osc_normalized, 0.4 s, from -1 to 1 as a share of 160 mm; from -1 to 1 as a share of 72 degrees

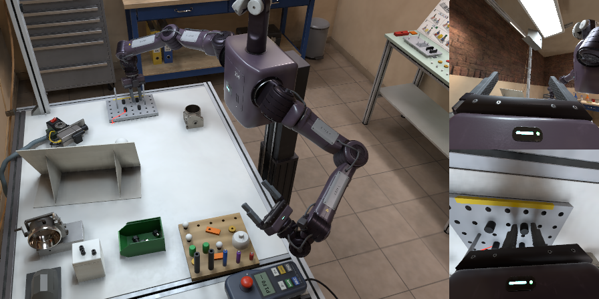R 389 -624 39, -2 26 -97, -100 -7 0, 28. L 251 443 319, 45 -69 57, -84 -55 0, 110. Base. Camera 724 1222 1282, -32 -69 -65, -92 39 3

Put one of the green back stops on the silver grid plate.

[0.025, 0.054, 0.372, -0.016, -0.044, 0.021, 0.50, 0.000, 0.000, 0.000, 0.000, 0.000, 0.000, -1.00, 0.000, 0.000, 0.000]
